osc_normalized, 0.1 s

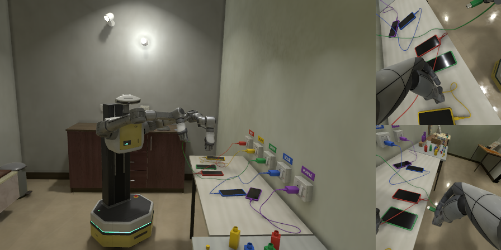R 617 161 198, 19 28 -94, 61 -78 -11, 0, tips 19 45 123, 19 59 123, 7 49 68, -11 47 60. L 656 343 114, -40 24 -88, -73 50 47, 0, tips 18 -41 122, 19 -61 124, 7 -47 80, -11 -44 72. Base. Camera 1874 -1181 690, -67 72 -19, 72 69 4

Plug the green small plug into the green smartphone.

[0.000, 0.000, 0.000, 0.000, 0.000, 0.000, 0.99, 0.000, 0.000, 0.000, 0.000, 0.000, 0.000, 0.000, 0.000, 0.000, 0.000, 0.000, 0.000, 0.000, 0.000, 0.000, 0.000, 0.000, 0.000, 1.00, 0.000, 0.000, 0.000, 0.000, 0.000, 0.000, 0.000, 0.000, 0.000, 0.000, 0.000, 0.000, -0.058, 0.134, -0.051]
